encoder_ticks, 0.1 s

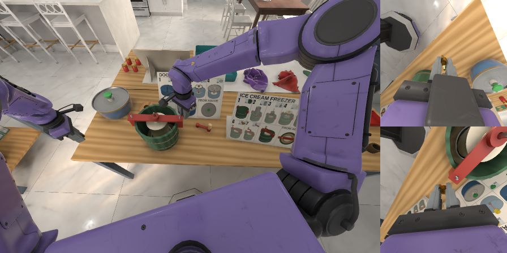R joints 136 17 40 104 115 68 -87, 475 -95 272, 0 0 -100, 86 52 0, 15. L joints 137 -6 -27 98 44 -56 86, 507 384 234, 0 1 -100, 95 33 1, 15. Torso joints 818. Base. Head -16 58. Camera 117 -19 740, 52 -15 -84, -28 -96 0
3601,2247,2508,3227,3359,2821,1055,15,3608,1981,1743,3160,2554,1415,3028,15,818,0,0,2048,1866,2702

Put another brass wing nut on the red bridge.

3557,2254,2544,3181,3318,2859,758,0,3623,1932,1804,3130,2549,1374,3044,0,818,0,0,2048,1866,2702
